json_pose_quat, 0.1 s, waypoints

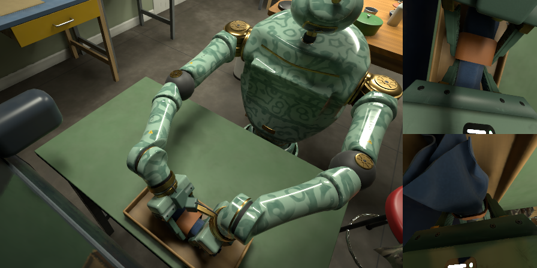R 697 0 875, 3 64 -77, -100 -2 -5, 66. L 696 35 867, 7 -38 -92, -100 -3 -6, 48. Base. Camera 886 125 1505, -55 -34 -76, -59 80 7
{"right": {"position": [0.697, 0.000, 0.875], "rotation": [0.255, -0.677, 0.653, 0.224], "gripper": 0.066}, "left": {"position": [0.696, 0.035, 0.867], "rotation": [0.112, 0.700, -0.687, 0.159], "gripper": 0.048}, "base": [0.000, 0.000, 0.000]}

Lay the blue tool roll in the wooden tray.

{"right": {"position": [0.698, 0.000, 0.874], "rotation": [0.257, -0.679, 0.651, 0.222], "gripper": 0.076}, "left": {"rotation": [0.113, 0.700, -0.688, 0.156], "gripper": 0.076}}
